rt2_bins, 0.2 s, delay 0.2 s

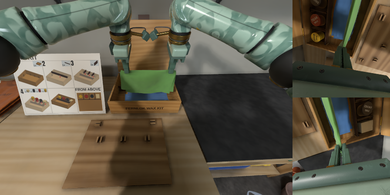R 633 -107 224, 19 1 -98, 98 1 19, 7. L 633 86 224, 20 2 -98, -98 0 -20, 2. Base. Head 0 42. Camera 215 0 436, 74 0 -67, 0 -100 0

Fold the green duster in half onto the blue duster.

0 141 129 125 128 123 128 238 140 128 124 126 123 130 255 128 128 128 128 128
